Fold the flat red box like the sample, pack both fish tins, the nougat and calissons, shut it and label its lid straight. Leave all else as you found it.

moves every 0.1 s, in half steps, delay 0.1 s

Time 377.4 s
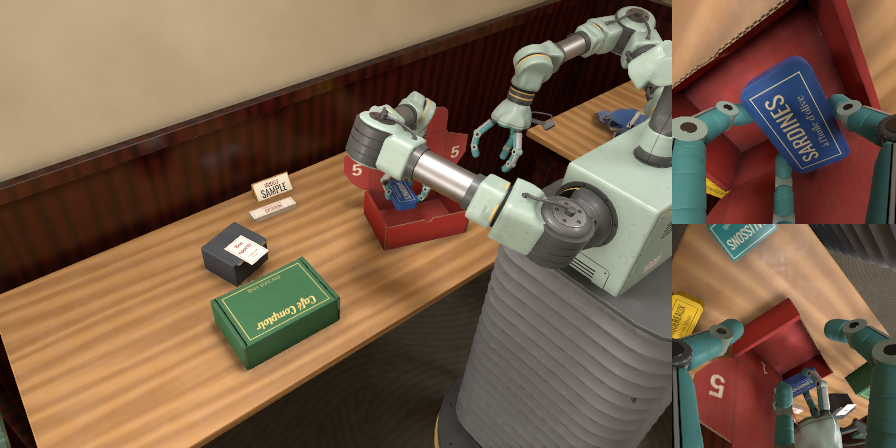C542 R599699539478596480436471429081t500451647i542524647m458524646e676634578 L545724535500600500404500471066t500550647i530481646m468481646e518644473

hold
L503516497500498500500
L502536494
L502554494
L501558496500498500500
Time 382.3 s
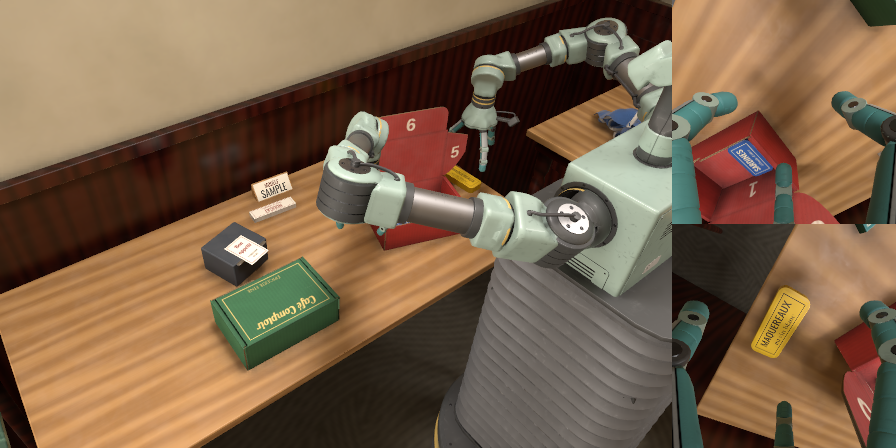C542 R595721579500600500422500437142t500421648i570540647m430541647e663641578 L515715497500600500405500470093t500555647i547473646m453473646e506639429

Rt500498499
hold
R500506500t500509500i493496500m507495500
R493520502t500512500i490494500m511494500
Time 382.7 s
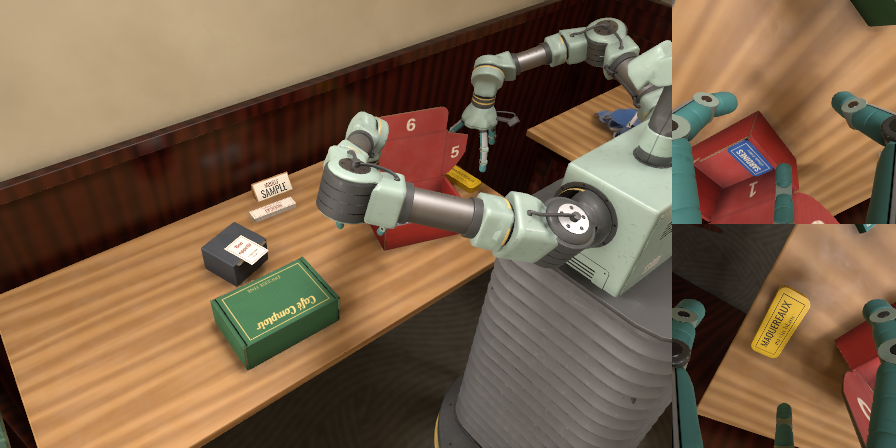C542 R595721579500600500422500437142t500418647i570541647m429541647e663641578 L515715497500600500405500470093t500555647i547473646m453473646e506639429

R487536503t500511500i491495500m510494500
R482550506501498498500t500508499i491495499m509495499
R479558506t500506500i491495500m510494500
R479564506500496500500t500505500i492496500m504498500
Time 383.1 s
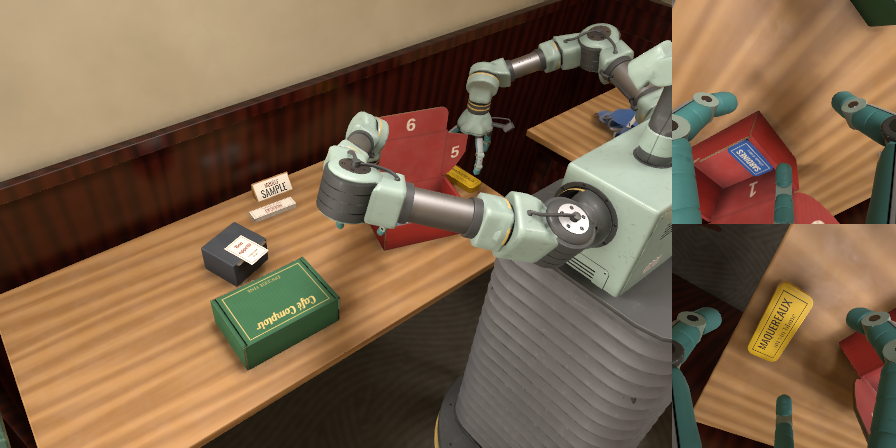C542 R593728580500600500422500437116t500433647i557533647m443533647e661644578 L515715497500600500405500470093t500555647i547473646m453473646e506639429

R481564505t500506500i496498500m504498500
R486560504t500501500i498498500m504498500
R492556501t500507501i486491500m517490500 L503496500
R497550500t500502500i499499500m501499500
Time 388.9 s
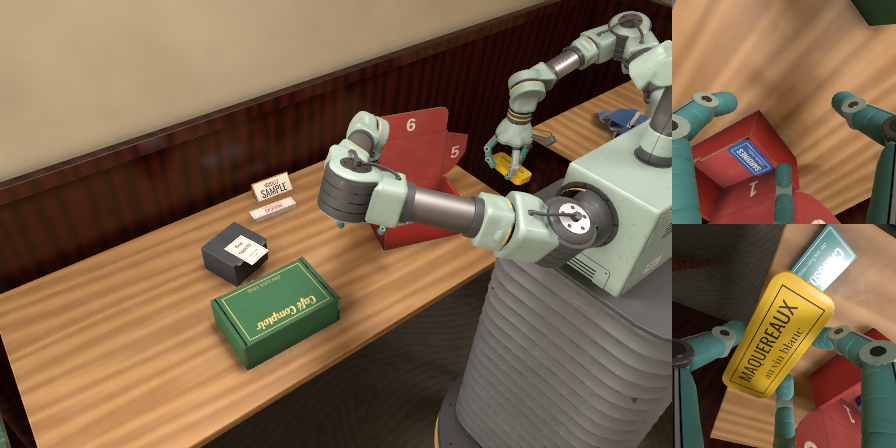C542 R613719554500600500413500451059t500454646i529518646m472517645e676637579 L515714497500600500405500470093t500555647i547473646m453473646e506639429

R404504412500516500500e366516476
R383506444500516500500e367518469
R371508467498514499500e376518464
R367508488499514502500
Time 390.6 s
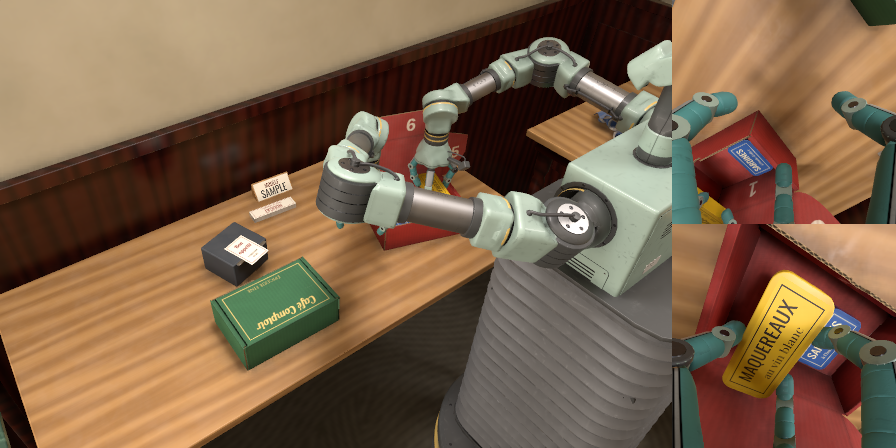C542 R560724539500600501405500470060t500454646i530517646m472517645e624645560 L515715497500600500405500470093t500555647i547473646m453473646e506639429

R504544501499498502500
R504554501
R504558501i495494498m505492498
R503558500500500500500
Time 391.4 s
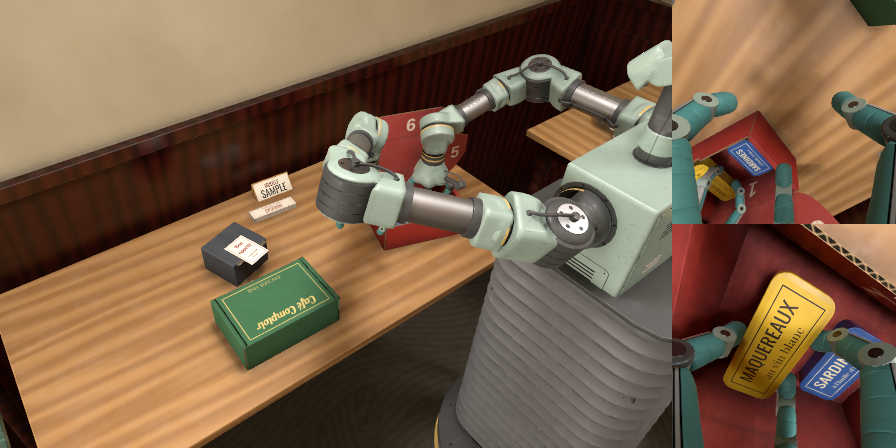C542 R560740539500600500405500469056t500455646i527518645m475518645e623657560 L515715497500600500405500470093t500555647i547473646m453473646e506639429

R504530498
R503516500
Ri498492498m502491498
R503498500
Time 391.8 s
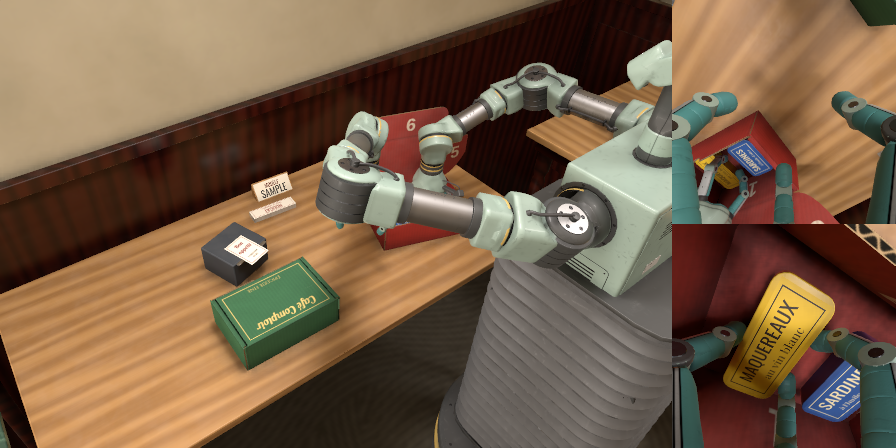C542 R560747539500600500405500469056t500455646i527518645m474518645e622662560 L515715497500600500405500470093t500555647i547473646m453473646e506639429

hold
Ri499493499
R503494500t500509499i499496500m503495499
R504480498t500503500i500498500m501498500 L511498499
R504460498t500499500i501500500m499500500 L520498498
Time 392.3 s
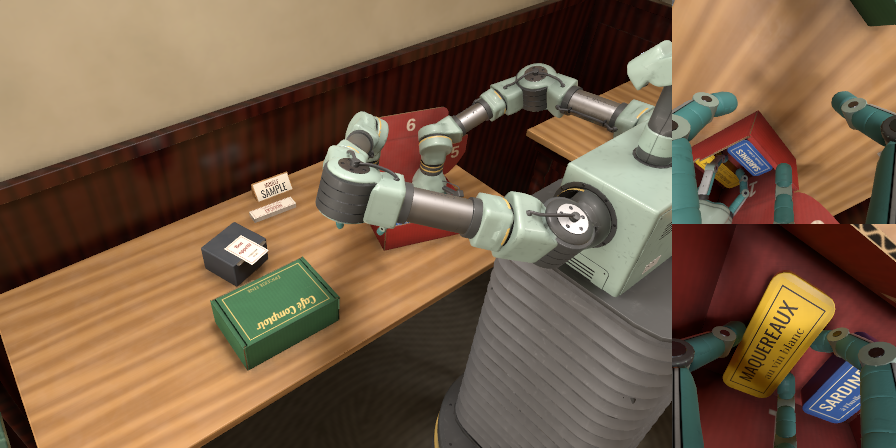C542 R560747539500600500405500469057t500454646i527518645m474518645e622662560 L515715497500600500405500470093t500555647i547473646m453473646e506639429

R504434498t500498500i502501500m498501500 L527496499
R504414498t500497500i503502500m496501500 L533496499
R507396495t500497500i504502500m496502500 L535496498
R516388493t500494500i512506501m487506501 L540498499
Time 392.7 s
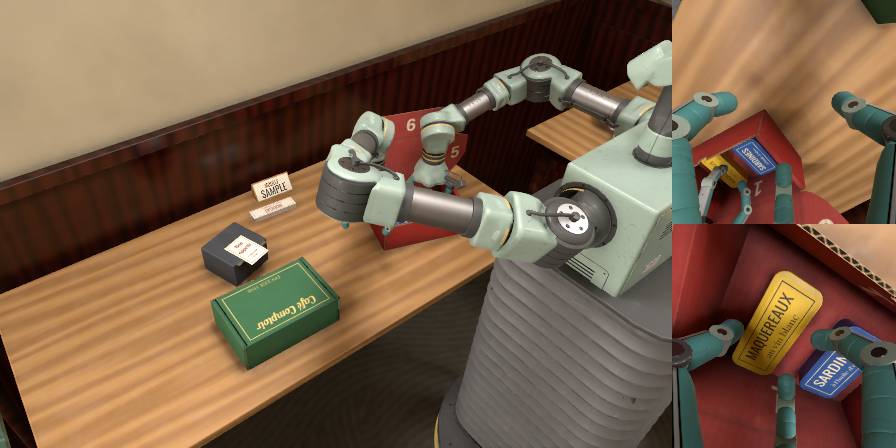C542 R560736539500600500405500469063t500451647i529520645m471519646e623656561 L519715497500600500405500470093t500555647i547473646m453473646e506639429

R546400492t500497500i512505501m487506501 L541498501
R578424487t500501500 L544496500
R608452489t500503500i505501500 L544496500
R623470491m498500500 L545496499
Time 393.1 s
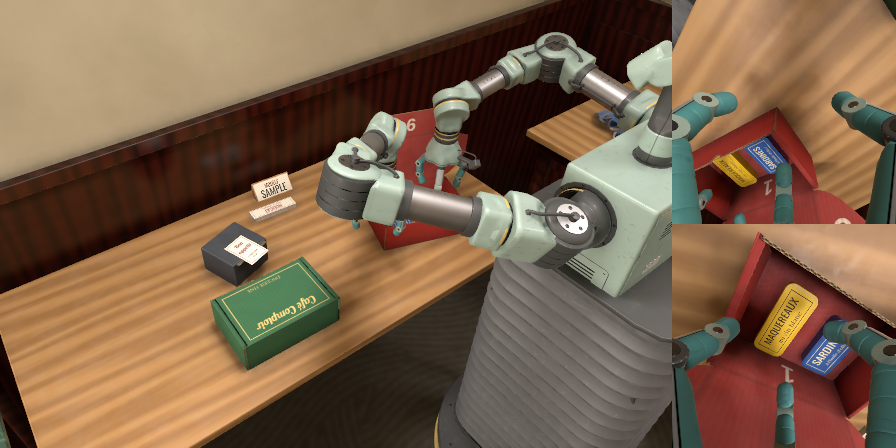C542 R568721538500600500405500469082t500449647i541524646m459525647e629644564 L525715497500600500405500470093t500555647i547473646m453473646e506639431

R626480502e598502554 L543496499
R626484512m499500500e606524555 L541498498e503494518
R623484528e614522551 L538498498
R616484540 L537498500
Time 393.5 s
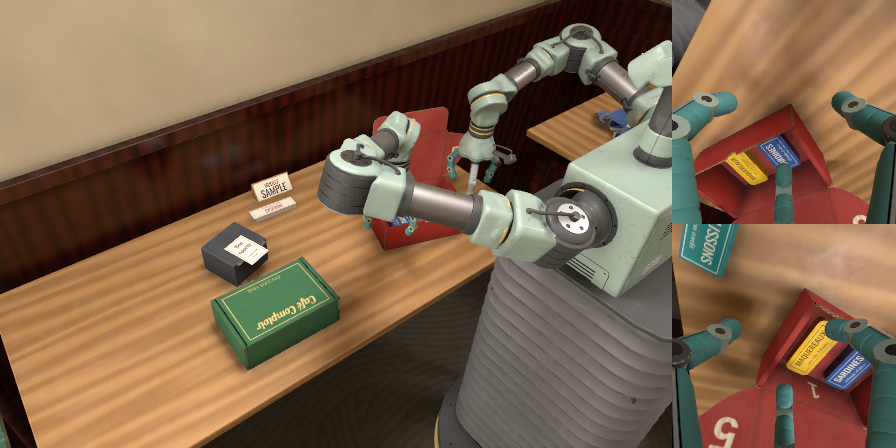C542 R588718538499600500405499469082t500450647i542524646m458525647e645642573 L532715497500600500405500470093t500555647i547473646m453473646e506638434

R606484547 L534496500
R594486550 L531496500
R579488546 L530496499
R564490538 L527498499
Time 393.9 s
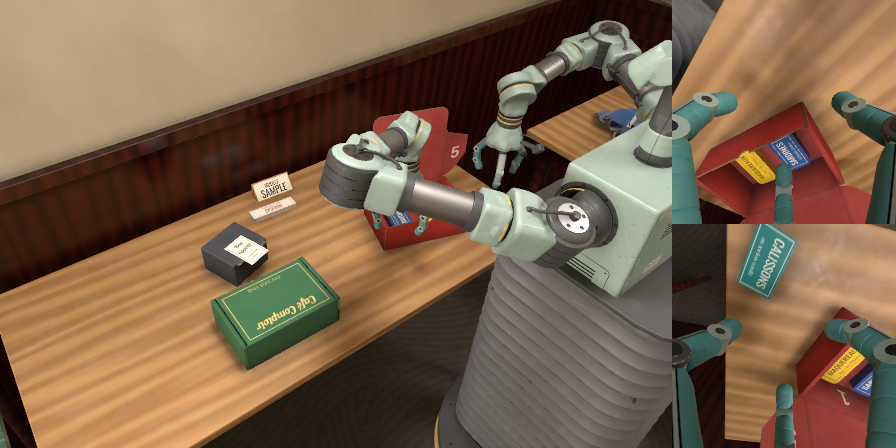C542 R606715547499600500405499469083t500450647i542524646m458525647e664642579 L538714497500600500405500470093t500555647i547473646m453473646e507637436

R542494525
hold
R507498504
hold
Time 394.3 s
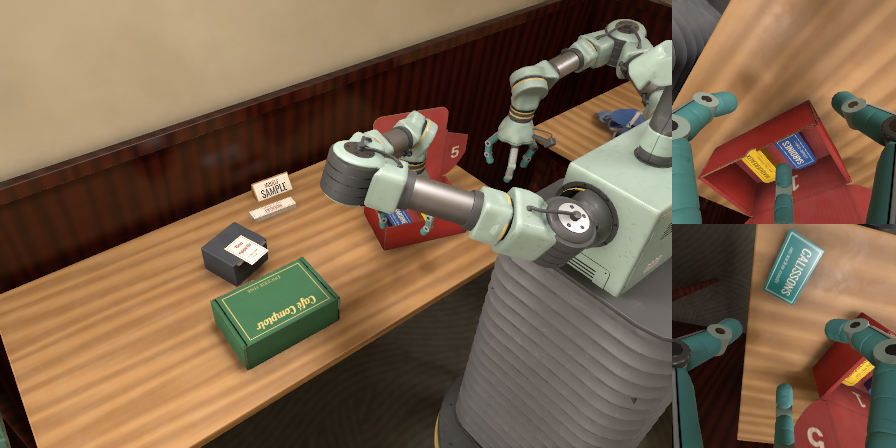C542 R612715551500600500405500469083t500450647i542524646m458525647e675642580 L540714497500600500405500470093t500555647i547473646m453473646e507637438

hold
hold
hold
B499502494
B498506484
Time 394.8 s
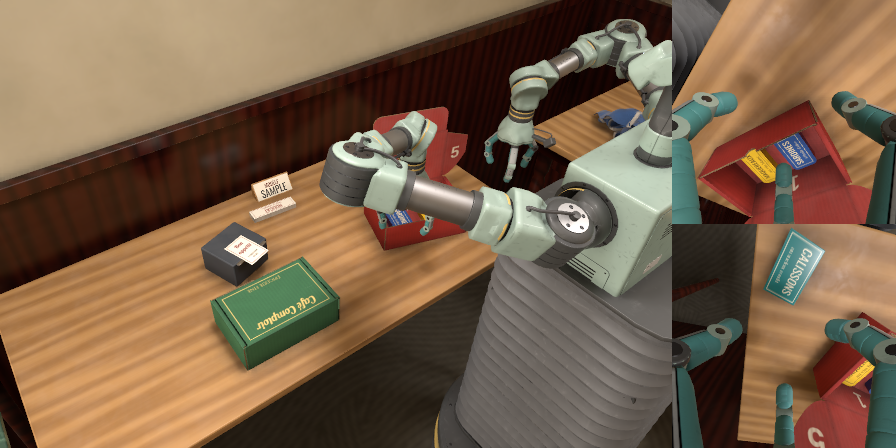C542 R612715551500600500405500469083t500450647i542524646m458525647e675642580 L540715497500600500405500470093t500555647i547473646m453473646e507637438

B496511472
B494515461
B493519450
B492523441
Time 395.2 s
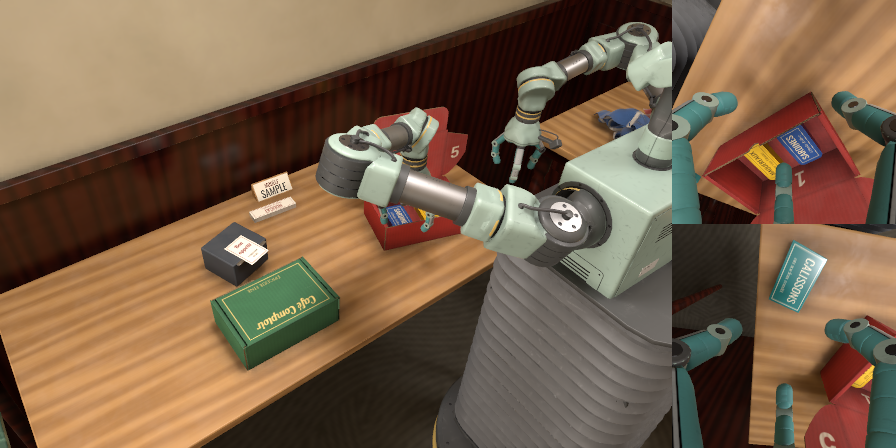C542 R618715550500600500403500476083t500450647i542524646m458525647e682642574 L542715501500600500403500477093t500555647i547473646m453473646e504637444

B491526433
B490528427
B490530422
B490532419
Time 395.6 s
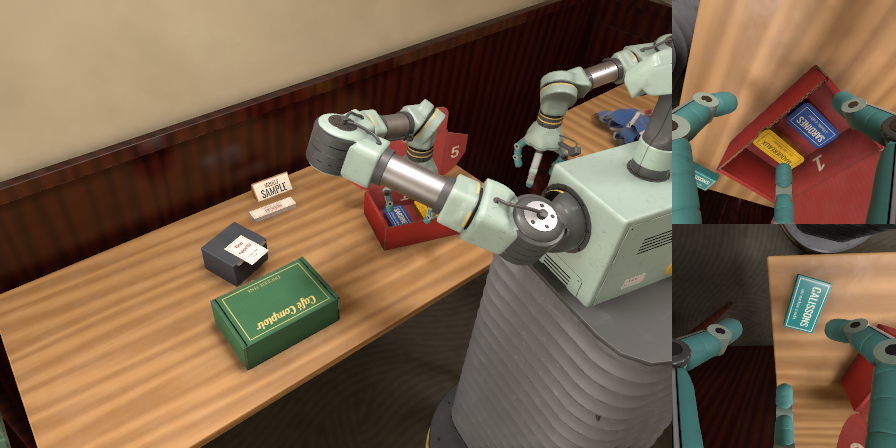C542 R630715544500600500400500495083t500450647i542524646m458525647e698642556 L547714510500600500400500495093t500555647i547473646m453473646e499637462

B490532418
B490531419
B490530421
B491529425
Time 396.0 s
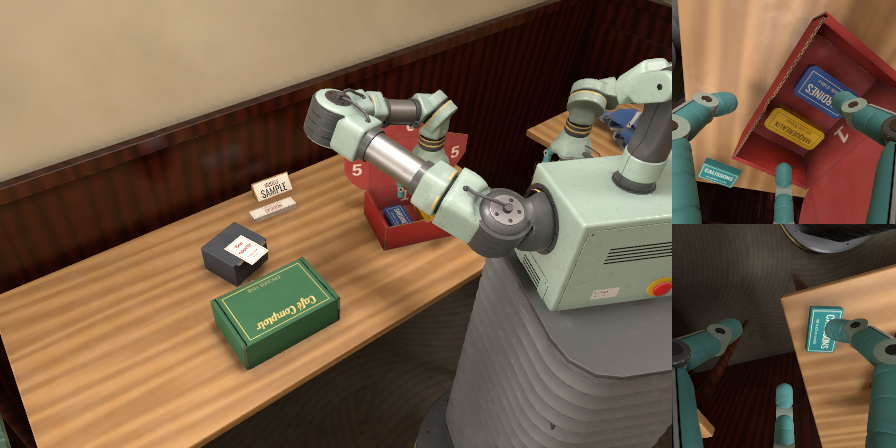C542 R644715534500600500402500518083t500450647i542524646m458525647e713642530 L555715521500600500402500519093t500555647i547473646m453473646e497637485

B491526432
B492523440
B493520448
B495516458
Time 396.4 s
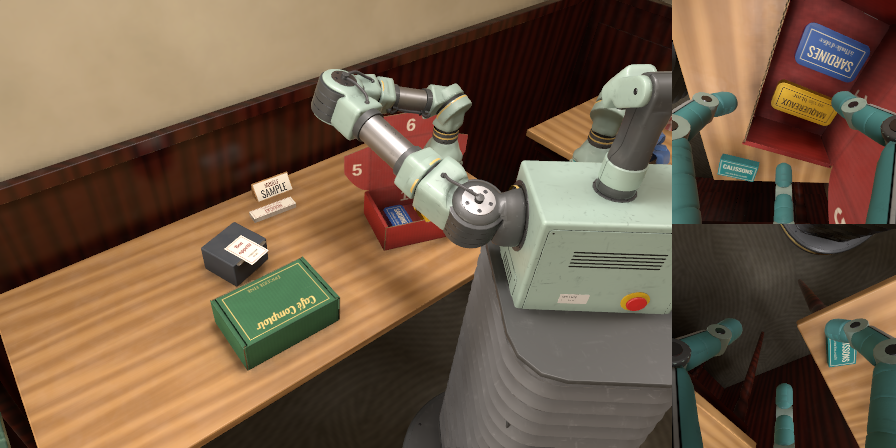C542 R654715523500600500407500537083t500450647i542524646m458525647e720642505 L564715528500600500408500538093t500555647i547473646m453473646e500637504

B496512469
B497507481
hold
hold
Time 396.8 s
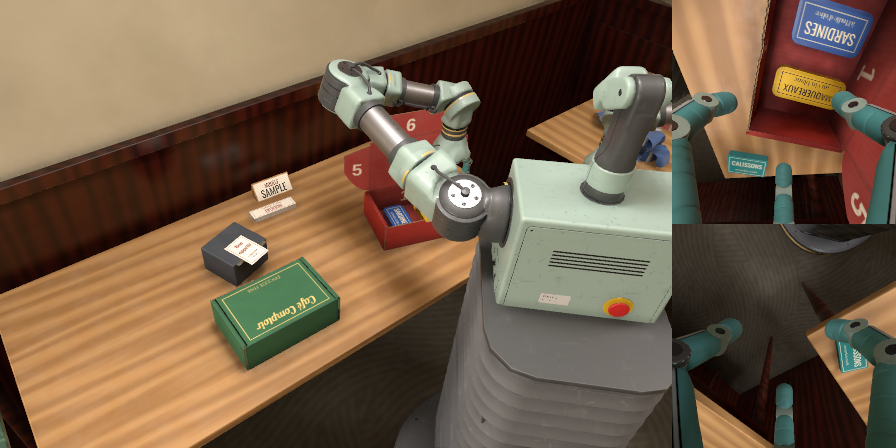C542 R657715517500600500411500546083t500450647i542524646m458525647e722642493 L568715531500600500412500547093t500555647i547473646m453473646e503637513

hold
hold
hold
L495498496i499501500m501501500
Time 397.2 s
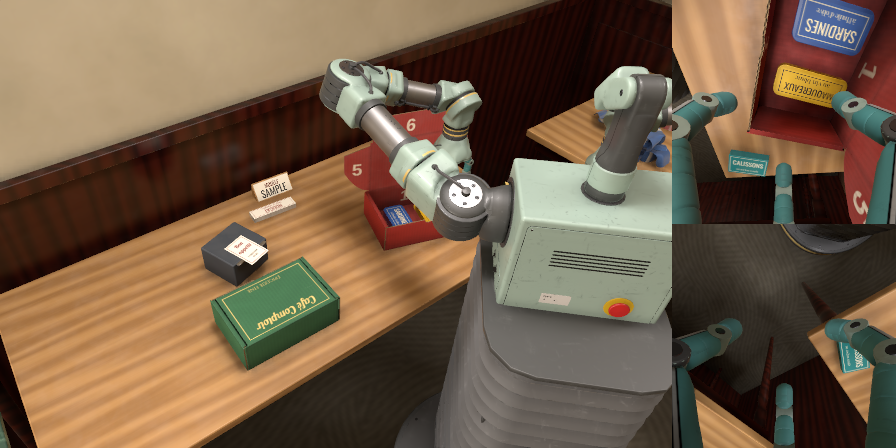C542 R658715517500600500411500546083t500450647i542524646m458525647e722642493 L569715531500600500412500547093t500555647i547473646m453473646e503637513

L475500487500504500500t500495500i495503500m504503500
L447502476500506500500
L414504462500510500500t500496500i496502500m504503500
L392504454500512500500t500499500m502501500
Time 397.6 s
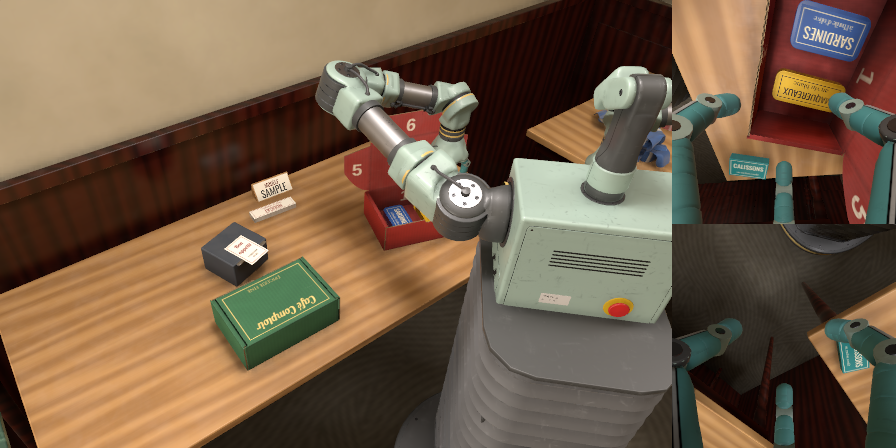C542 R658715517500600500411500546083t500450647i542524646m458525647e722642493 L565715529500600500412500548086t500551647i543475646m456475646e500638511

L376506448500514500500t500496500i494503500m506503500
L372506445500516500500t500497500i499500500m501500500
L370508446500516500500t500497500i496502500m504502500
L372508445500516500500t500500499i502499500m499499500
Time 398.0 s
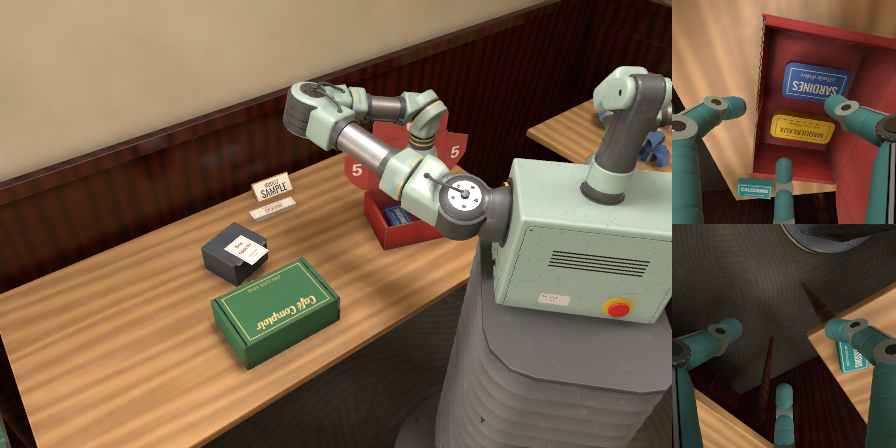C542 R658715517500600500411500546083t500450647i542524646m458525647e722642493 L546716522501600500416500555077t500548647i539477646m460477646e483643494

L372508445499516502500t500501500
L372508445500516503500t500501500
L368508449500516503500
L367508459500516503500e473582370
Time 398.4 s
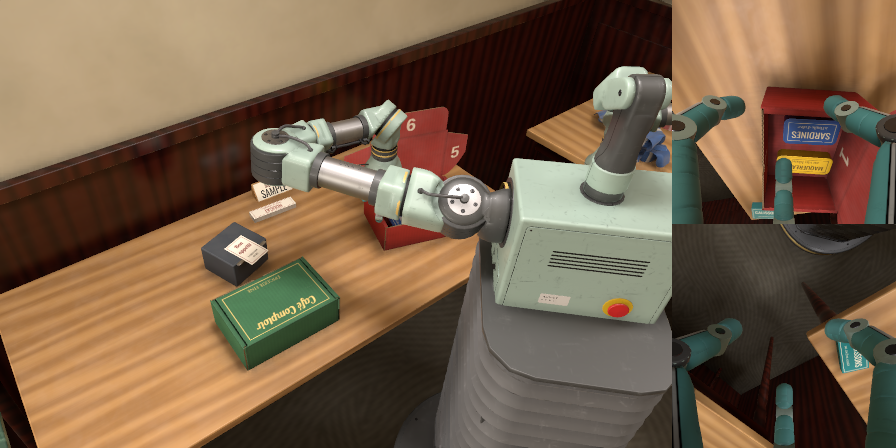C542 R658715517500600500411500546083t500450647i542524646m458525647e722642493 L524718513501600500422501563079t500548647i541476646m459476646e469655469

L365506483499516502500
L366502510499516502500
L372498544500516503500
L377496566500516503500
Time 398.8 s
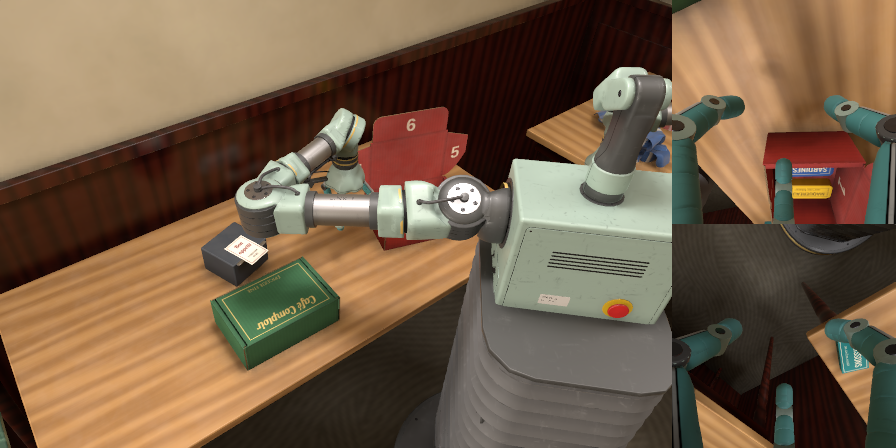C542 R658715517500600500411500546083t500450647i542524646m458525647e722642493 L502720509501600500428501569079t500548647i541476646m459476646e465667449

L383496580500516503500
L385496584500516503500
L387496585500516503500
L387496585502514501500
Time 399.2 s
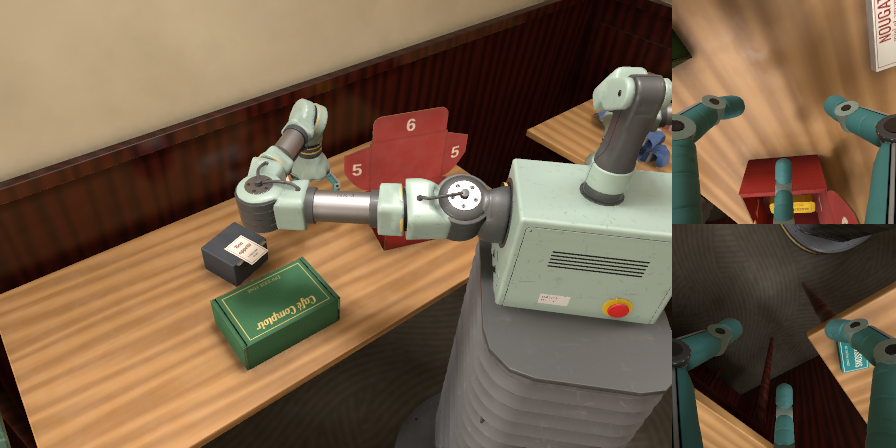C542 R658715517500600500411500546083t500450647i542524646m458525647e722642493 L481720520501600499435501576079t500548647i541476646m459476646e465664452

L388498584502514501500
L391502583503514503500
L400514578503514503500e530468598
L414530569503512503500e536474601
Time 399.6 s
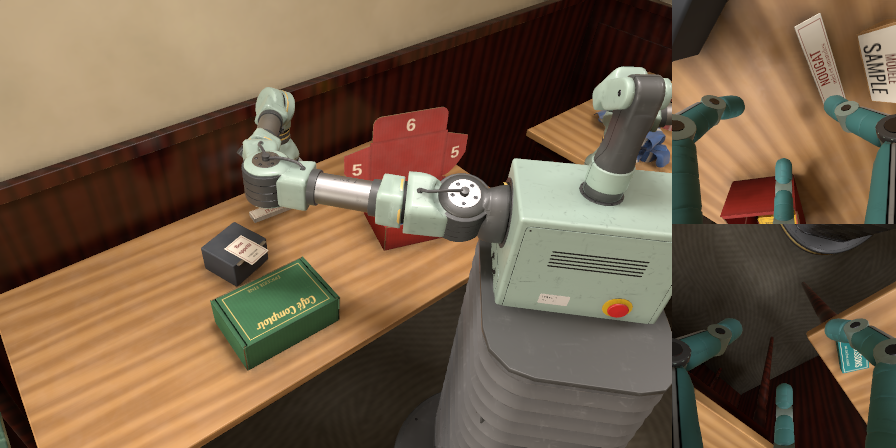C542 R657715517500600500411500546083t500450647i542524646m458525647e722642493 L462720534501600499441501581079t500548647i541476646m459476646e467659464

L439546548
L461554530502504504500
L483540511
L495520503502502501500
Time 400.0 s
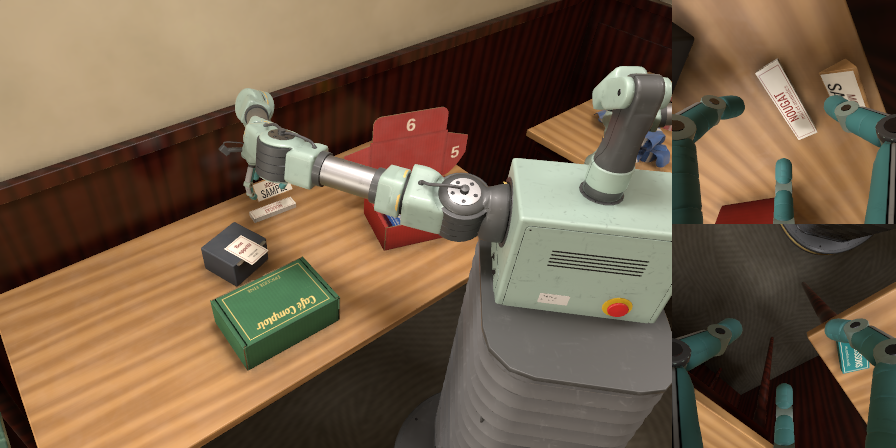C542 R658715517500600500411500546083t500450647i542524646m458525647e722642493 L450728544501600500446501584079t500548647i541476646m459476646e472656478

hold
hold
hold
hold
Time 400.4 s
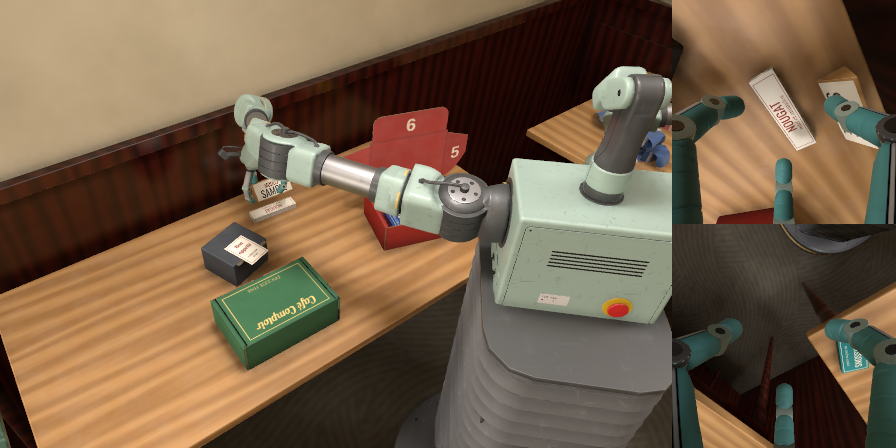C542 R658715517500600500411500546083t500450647i542524646m458525647e722642493 L449731544500600500446500584079t500548647i541476646m459476646e473657479

hold
L504496498
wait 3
L522516492
L539538488
L544562485
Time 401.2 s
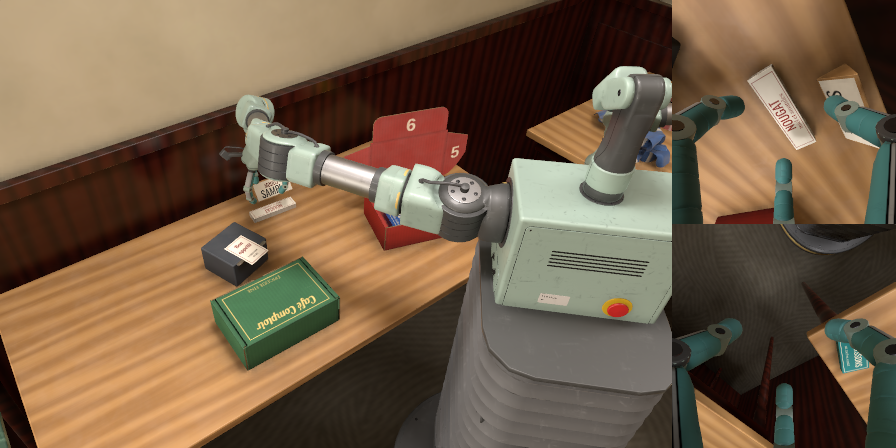C542 R658715517500600500411500546083t500450647i542524646m458525647e722642493 L450732544500600500446500584079t500548647i541476646m459476646e473657479

L536572488
L522570492
L512560495
L505538497
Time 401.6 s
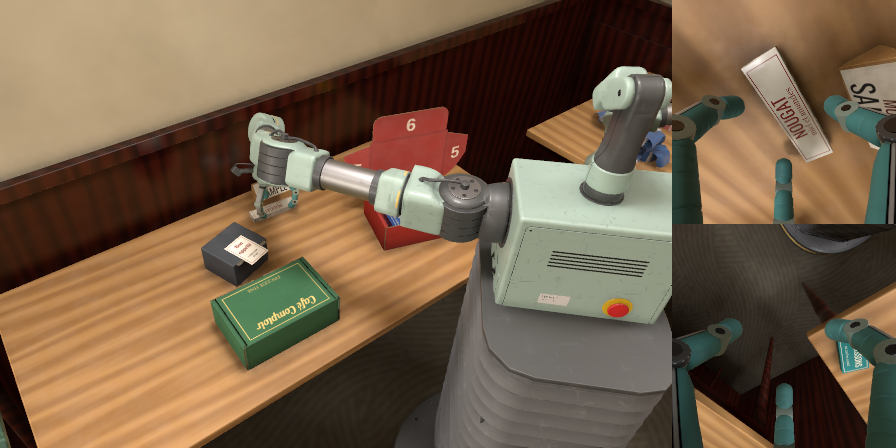C542 R658715517500600500411500546083t500450647i542524646m458525647e722642493 L456744543500600500446500584079t500548647i541476646m459476646e472660478

hold
hold
hold
Lt500496500i496502500m503502500
Lt500495500m504503500
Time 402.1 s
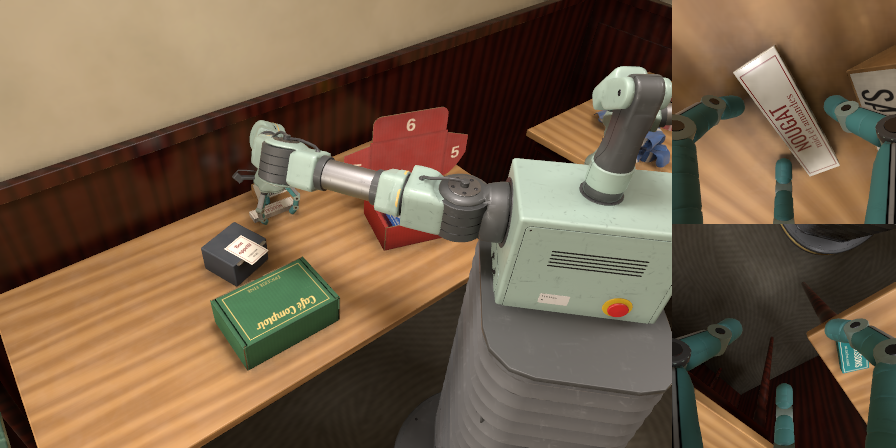C542 R658715517500600500411500546083t500450647i542524646m458525647e722642493 L456748543500600500446500584079t500548647i541476646m459476646e473662479

Lt500495500i496503500m504503500
Lt500495500i496503500m504502500
Lt500495500i496502500m504502500
Lt500495500i496502500m504502500
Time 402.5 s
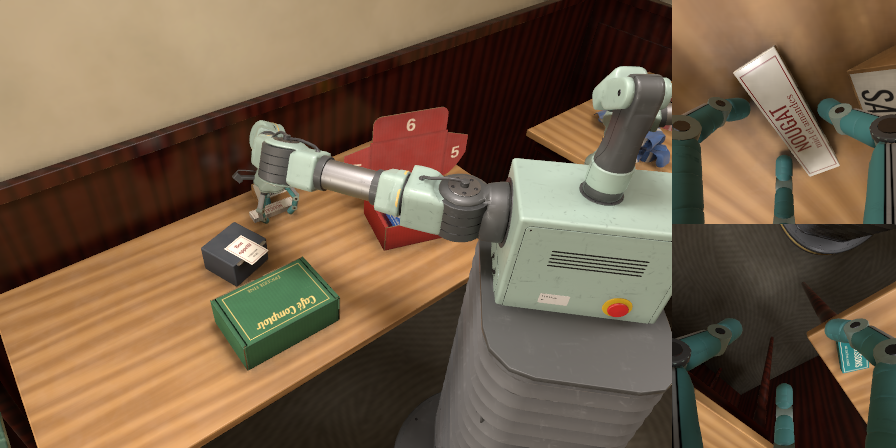C542 R658715517500600500411500546083t500450647i542524646m458525647e722642493 L456748543500600500446500584067t500541647i536479646m464479646e473662479

Lt500495500i496502500m504502500
Lt500495500i496502500m504502500
Lt500495500i496502500m504502500
Lt500495500i496502500m504503500
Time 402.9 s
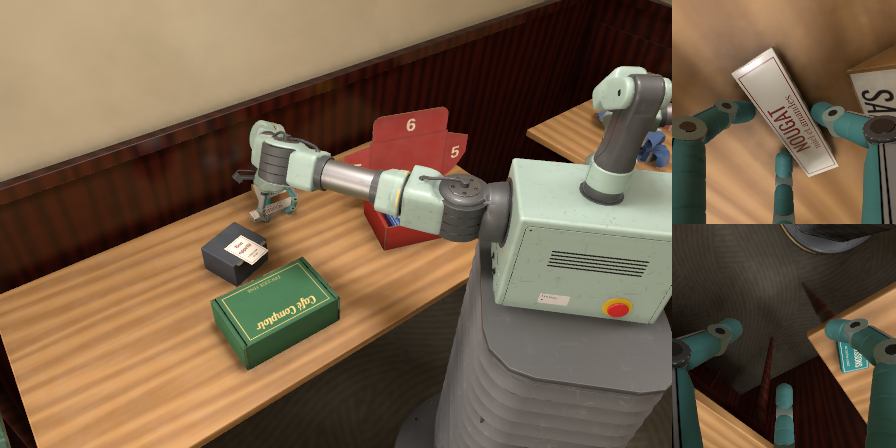C542 R658715517500600500411500546083t500450647i542524646m458525647e722642493 L456748543500600500446500584056t500535647i532482646m468482646e473662479

Lt500495500i496502500m504503500
Lt500495500i496502500m504502500
Lt500500499i496503500m499500500
Lt500501500i496503500m499500500
Li496504500
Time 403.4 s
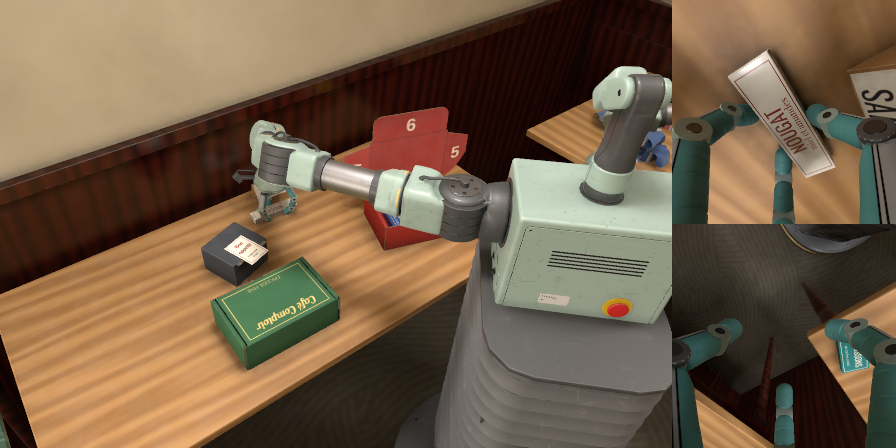C542 R658715517500600500411500546083t500450647i542524646m458525647e722642493 L456748543500600500446500584049t500532647i527483647m472483647e473662479

Lt500499500i500501500m501501500
Lt500495498i496503498m505503498
Lt500491497i492505497m509506497
Lt500490497i490507496m511507497
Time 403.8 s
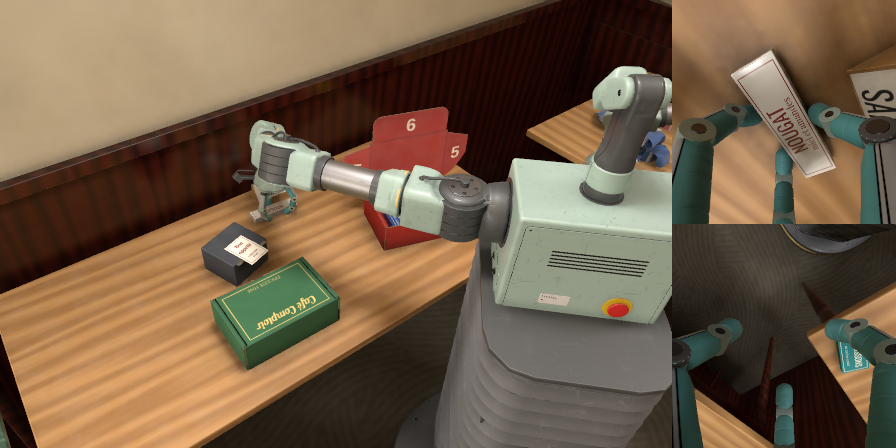C542 R658715517500600500411500546083t500450647i542524646m458525647e722642493 L456748543500600500446500584047t500533647i525485647m472484646e473662479

Lt500490497m508506497
Lt500489497i494507497m505506498
Lm503505499
Lt500490498i496508498m502506499
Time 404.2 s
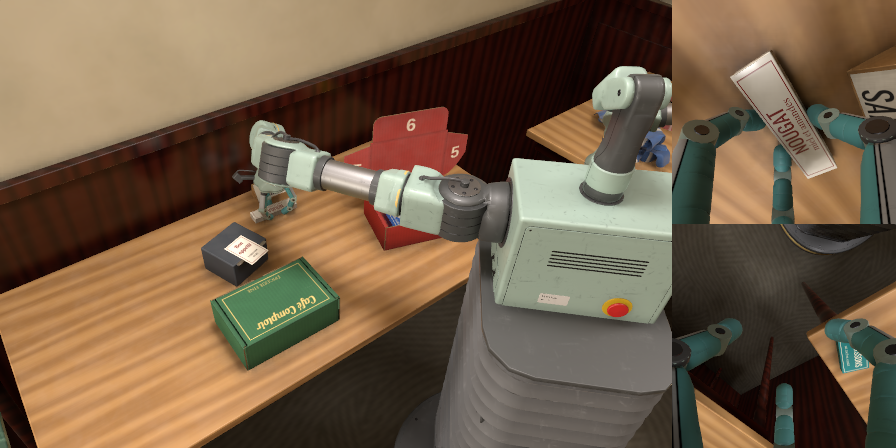C542 R658715517500600500411500546083t500450647i542524646m458525647e722642493 L456748543500600500446500584039t500531646i521486645m478486645e473662479

hold
hold
L501476498
L501454498t500490496i497509497m502507498
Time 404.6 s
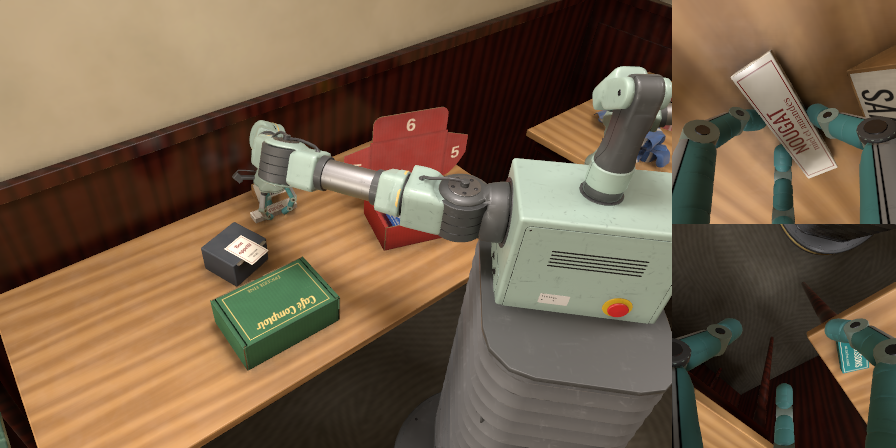C542 R658715517500600500411500546083t500450647i542524646m458525647e722642493 L456748543500600500446500584039t500532647i520486646m478486645e473662479

L501424498
L503404497
L504392495i498508498m501506499
L503388497
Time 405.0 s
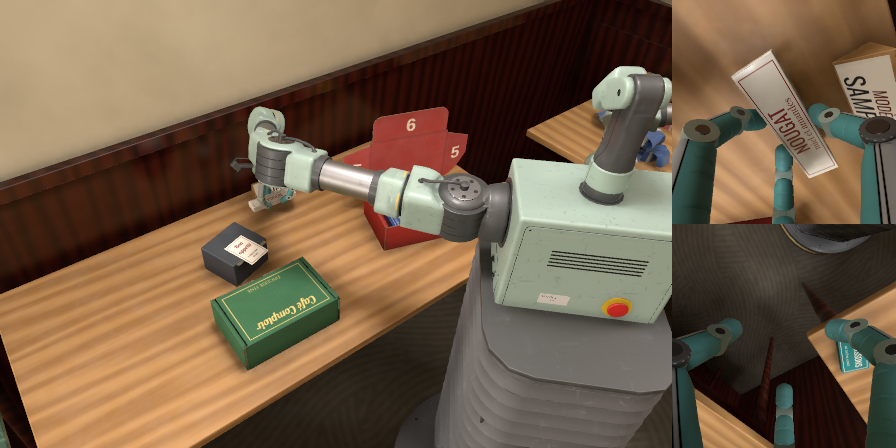C542 R658715517500600500411500546083t500450647i542524646m458525647e722642493 L456736543500600500446500584039t500533647i520487645m478487645e471659476

L503398497
L503412497
L503442497i499508498m500506499
hold
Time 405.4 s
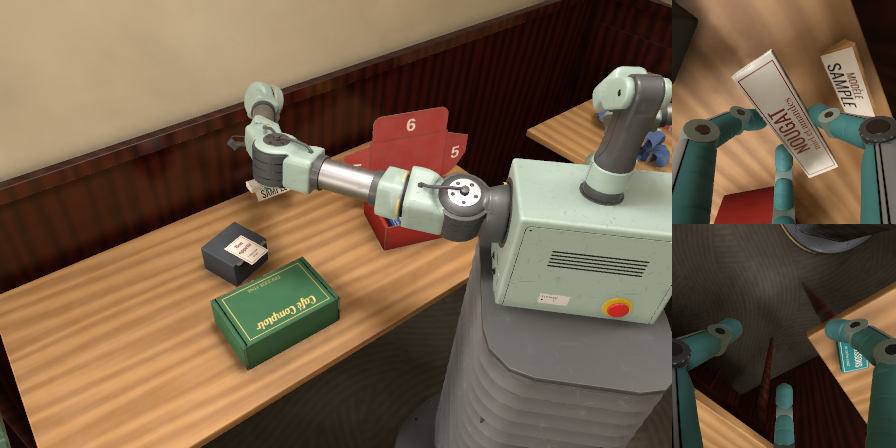C542 R658715517500600500411500546083t500450647i542524646m458525647e722642493 L456720543500600500446500584039t500533647i521487645m477487645e470656473

hold
hold
hold
B500500504
B501498515
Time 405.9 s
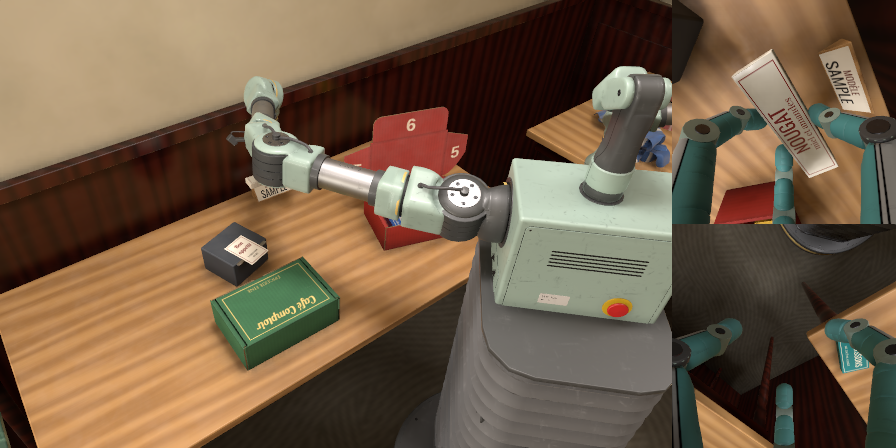C542 R658715517500600500411500546083t500450647i542524646m458525647e722642493 L456718543500600500446500584039t500533647i521487645m477487645e470656473

B503497532
B504495548
L501496498 B505495561
B506494568
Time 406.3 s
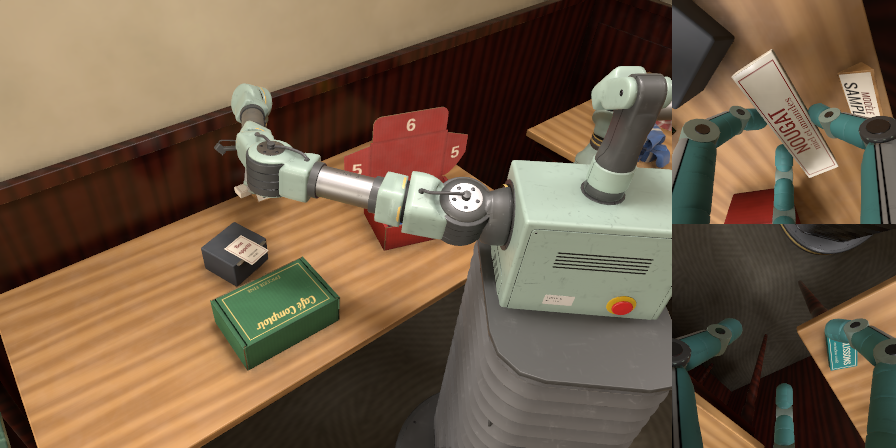C542 R651715522500600500408500539083t500450647i542524646m458525647e718642502 L448718531500600500440500580039t500533647i521487645m477487645e468656463

B506494571
B506493569
B505494563
B504495552
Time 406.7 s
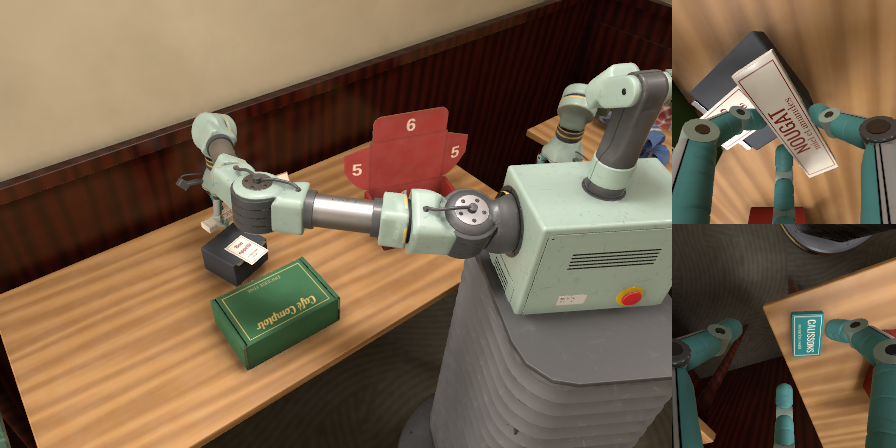C542 R633715530500600500402500520083t500450647i542524646m458525647e703642525 L432718499500600500425500566039t500533647i521487645m477487645e466656436

B503497537
B502498520
hold
L503496500499500502500
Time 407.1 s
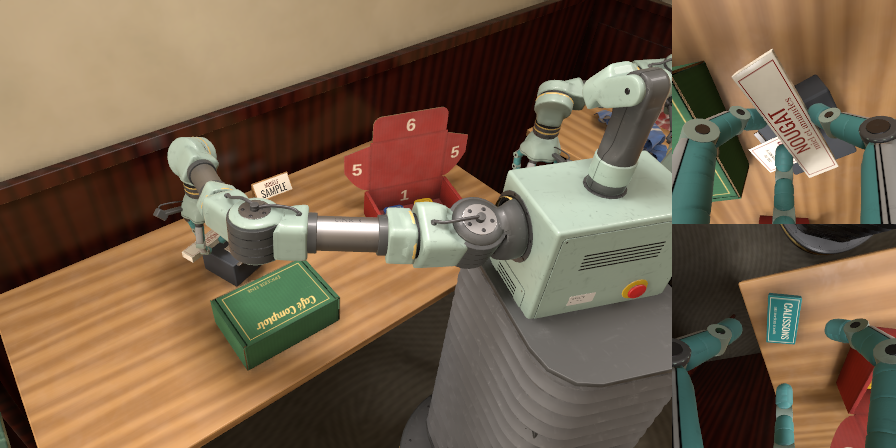C542 R623715534500600500400500508083t500450647i542524646m458525647e692642536 L427718479500600500418500557039t500533647i521487645m477487645e467656421

hold
hold
hold
L528496510500494500500
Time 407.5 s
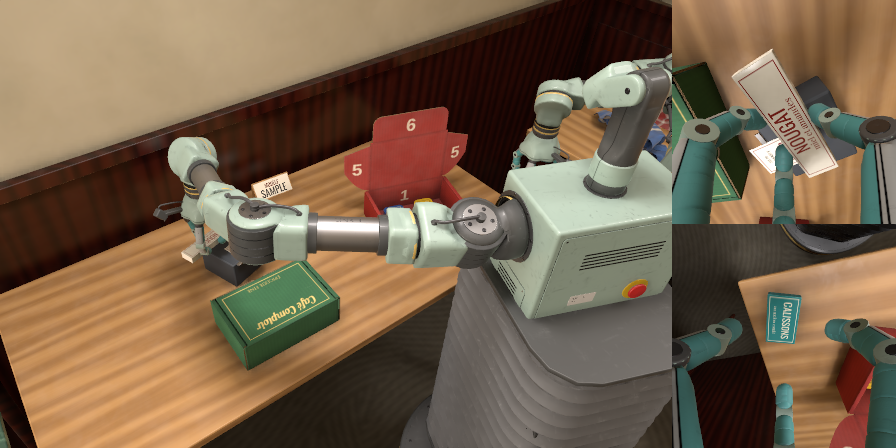C542 R623715534500600500400500508083t500450647i542524646m458525647e692642536 L427718480500600500418500557039t500533647i521487645m477487645e467656421

L554498522500486500500
L588500538500478500500
L608500546500474500500
L621502552500472500500
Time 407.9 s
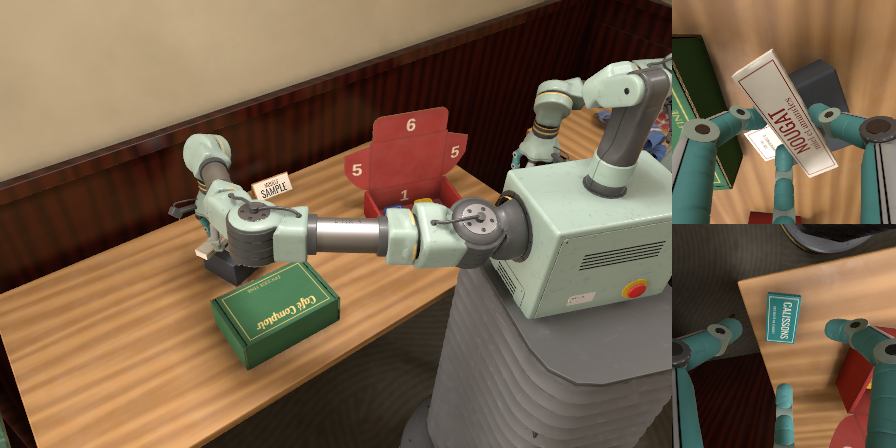C542 R623715534500600500400500508083t500450647i542524646m458525647e692642536 L436719484500600500414500550039t500533647i521487645m477487645e467656421

L627502554500470500500
L630502557501468498500
L630502557501466498500
L630502557501466498500e502490557
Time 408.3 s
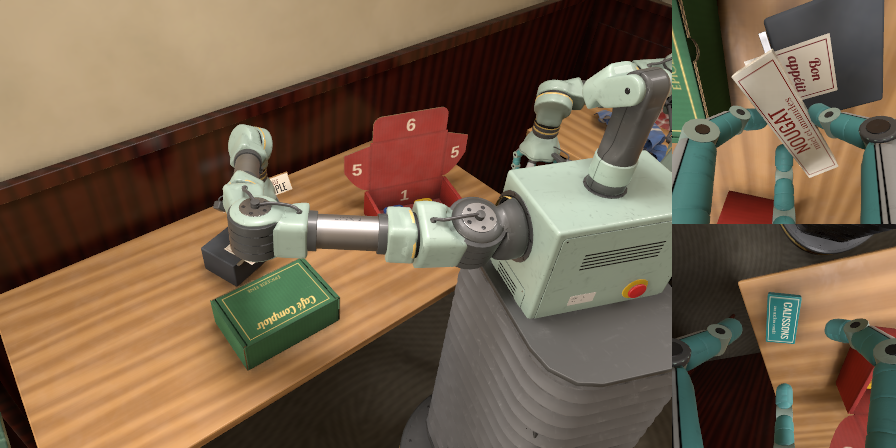C542 R623715534500600500400500508083t500450647i542524646m458525647e692642536 L456720494499600500406500535039t500533647i521487645m477487645e467656423

L631502555501466498500e504486566
L631502555501468498500
L631502555500468500500
L630502557500470500500
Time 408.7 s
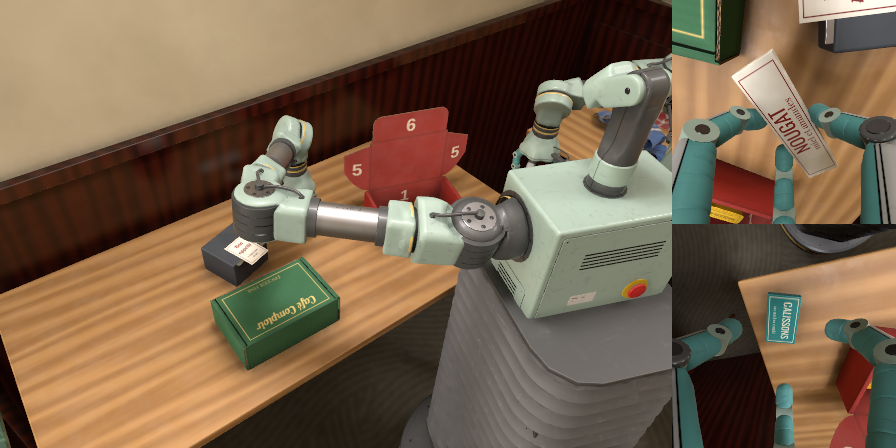C542 R623715534500600500400500508083t500450647i542524646m458525647e692642536 L478721504500600500401500516039t500533647i521487645m477487645e467654433

L630502557500472500500
L630502557501472498500
L631502555501474498500e532496605
L631502555501474498500
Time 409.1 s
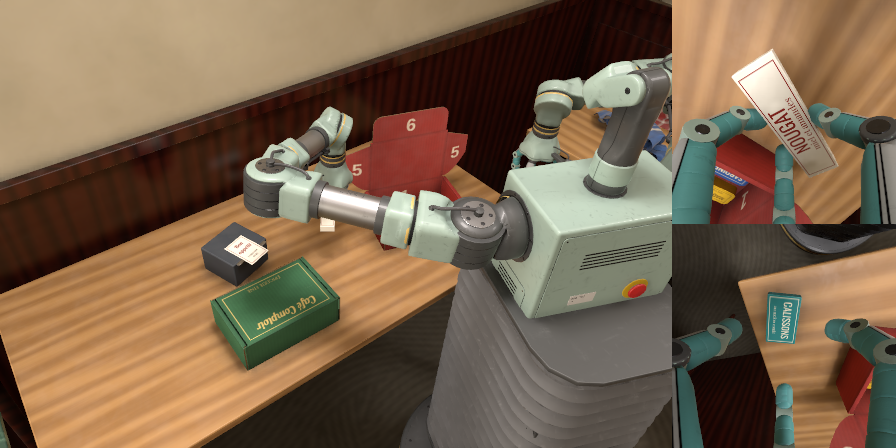C542 R623715534500600500400500508083t500450647i542524646m458525647e692642536 L499722514499600500400499500039t500533647i521487645m477487645e470653448

L630502557500474500500
L628502555500474500500
L627504554500474500500
L621502552501476498500
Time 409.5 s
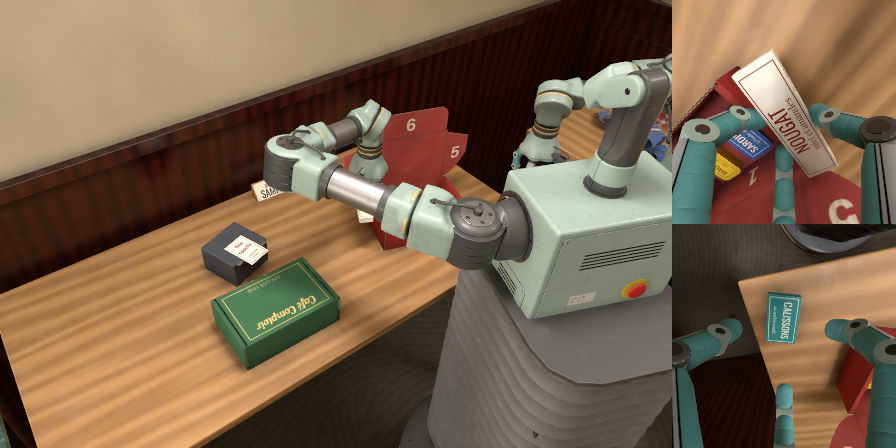C542 R623715534500600500400500508083t500450647i542524646m458525647e692642536 L521722524499600500401499485039t500533647i521487645m477487645e477653467

L612502547501476498500
L596500541501480498500
L580500533501484498500
L551500520500490500500
